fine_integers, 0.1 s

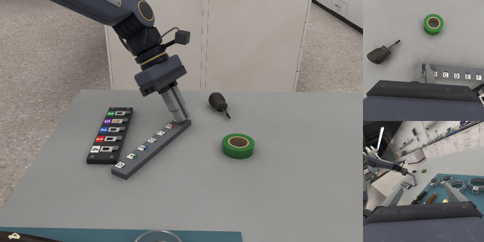R 385 -39 190, 47 86 -19, 79 -50 -36, 110. L 492 526 27, 50 -17 -85, -32 -95 0, 8. Camera 633 -112 383, -19 85 -49, 98 22 0
38519,-3931,19024,-18143,-6648,-11927,11000,49173,52587,2677,28964,-4805,8223,781

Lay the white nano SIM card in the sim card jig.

38521,-3925,19052,-18126,-6658,-11940,11000,49193,52576,3174,28964,-4806,8221,578
